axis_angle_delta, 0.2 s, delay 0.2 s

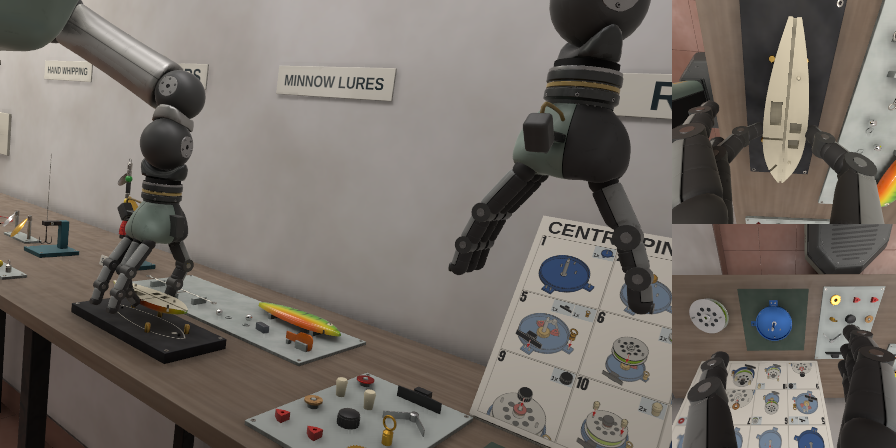R 375 -454 238, 0 0 -100, 0 100 0, 126, tips 0 -75 145, 23 74 147, 0 74 147, -23 74 147. L 425 135 62, 0 1 -100, 100 -8 0, 44, tips 0 33 145, 23 -79 144, 0 -29 146, -23 -79 144. Base. Camera -149 -572 324, 83 55 -13, 56 -82 13

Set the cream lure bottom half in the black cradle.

right position: 0.0 0.0 0.0; rotation: -0.64 -0.76 0.03 0.1
left position: 0.0 -0.1 -0.3; rotation: -0.59 0.81 -0.02 0.4; gripper: 3.0; thumb: 0.0 -0.9 -0.2; index: 0.0 0.0 0.0; middle: 0.0 1.2 -0.3; ring: 0.0 0.0 0.0
base: 0.0 0.0 0.0
